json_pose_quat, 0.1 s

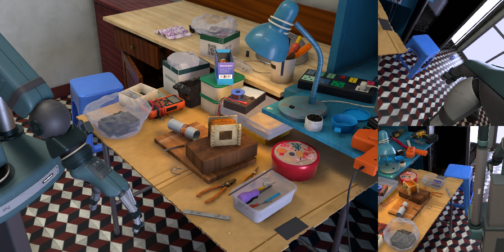R 444 23 884, 0 1 -100, 100 1 0, 96, tips 15 -12 123, 21 105 124, 4 106 125. Camera 887 -460 1474, -41 75 -51, 88 48 -1
{"arm": {"position": [0.444, 0.023, 0.884], "rotation": [0.003, -0.705, -0.709, -0.003], "gripper": 0.096, "thumb": [0.015, -0.012, 0.123], "index": [0.021, 0.105, 0.124], "middle": [0.004, 0.106, 0.125]}}

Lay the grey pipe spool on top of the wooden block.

{"arm": {"position": [0.439, 0.038, 0.883], "rotation": [0.003, -0.689, -0.725, -0.003], "gripper": 0.080, "thumb": [0.015, 0.000, 0.124], "index": [0.021, 0.092, 0.125], "middle": [0.004, 0.094, 0.125]}}
